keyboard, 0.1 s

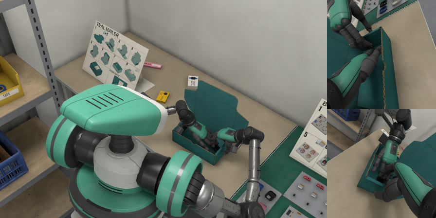R 259 1203 987, -11 99 9, -71 -14 69, 44, tips 15 17 124, 24 76 125, 6 76 125, -10 41 65, -22 39 58. L 155 1255 1047, -14 99 5, -95 -14 26, 30, tips 55 -104 74, 27 -143 97, 5 -154 102, -17 -145 98, -40 -123 85. Base. Camera 1269, 0 70 72, 100 0 0

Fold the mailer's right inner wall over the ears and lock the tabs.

R> a1 r1 w1 k1 l1 ring 0 -1 0
